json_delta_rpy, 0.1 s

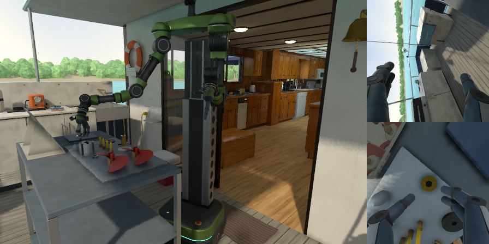R 555 -539 73, -1 0 -100, -91 -42 1, 51, tips 0 -35 145, 12 34 146, -12 34 146. L 496 312 332, 91 20 -37, -36 -8 -93, 126, tips 0 75 145, 12 -74 147, -12 -74 147. Base. Camera 1489 743 456, -86 -47 -20, -48 87 0

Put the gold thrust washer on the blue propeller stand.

{"right": {"position": {"x": 0.1, "y": -0.5, "z": -1.2}, "rotation": {"roll": 0.4, "pitch": -0.2, "yaw": -0.4}}}
